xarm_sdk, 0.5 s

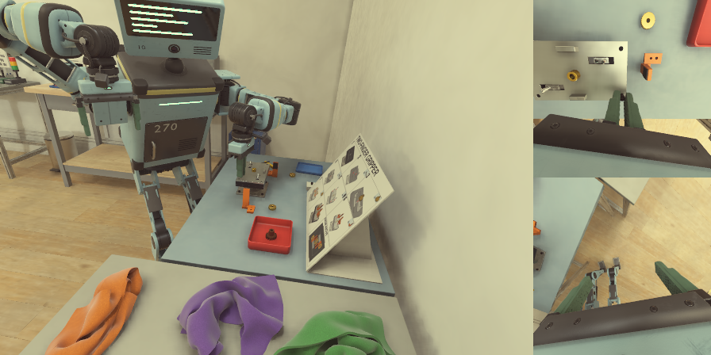R 408 -288 293, 0 0 -100, 0 -100 0, 110. L 483 75 104, 0 0 -100, 53 -85 0, 9. Base. Camera 1218 -418 531, -69 57 -45, 61 79 7
right.set_servo_cartesian([407.5, -287.7, 293.3, -180.0, -0.1, 0.0])
right.set_gripper_position(850)
left.set_servo_cartesian([482.9, 74.5, 104.3, 179.8, 0.0, 31.7])
left.set_gripper_position(68)
base.move(0.0, 0.0, 0.0)

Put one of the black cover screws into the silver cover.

right.set_servo_cartesian([407.4, -288.0, 293.2, -180.0, -0.2, 0.0])
left.set_servo_cartesian([477.2, 71.6, 96.2, 180.0, -0.1, 31.7])
left.set_gripper_position(1)
base.move(0.0, -0.2, 0.0)
